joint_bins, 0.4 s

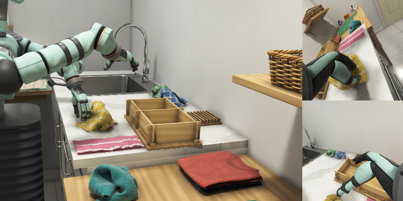R joints 10 92 18 107 137 -66 53, 455 -337 240, 0 71 -71, 100 0 0, 81, tips 13 -10 103, 18 89 104, 3 90 105. L joints 85 1 -69 94 73 -85 70, 326 -239 36, 0 1 -100, -45 89 1, 23, tips 13 -21 104, 18 -57 105, 3 -58 106. Torso joints 240. Base. Camera 165 -1451 443, 33 90 -27, 94 -34 3

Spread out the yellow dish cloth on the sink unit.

128 128 128 128 128 128 128 255 128 128 128 128 128 128 128 128 128 121 125 122 122 118 136 124 71 128 128 128 128 128 128 128 128 128 128 128 128 128
